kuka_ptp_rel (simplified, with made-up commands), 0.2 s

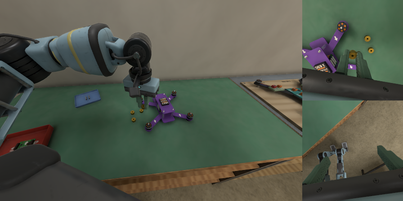R joints 26 122 30 122 128 -90 42, 365 -339 206, 0 0 -100, 0 -100 0, 110. L joints 136 38 -92 110 -77 92 71, 473 149 91, 0 -1 -100, 1 100 -1, 17. Torso joints 330. Base. Head 19 44. Camera 216 27 385, 69 24 -69, 33 -95 0

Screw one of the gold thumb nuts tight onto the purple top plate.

L: PTP_REL {A1 2.14, A2 -4.49, A3 -0.70, A4 -4.58, A5 2.33, A6 0.22, A7 17.23}
L: GRIP(12.4)
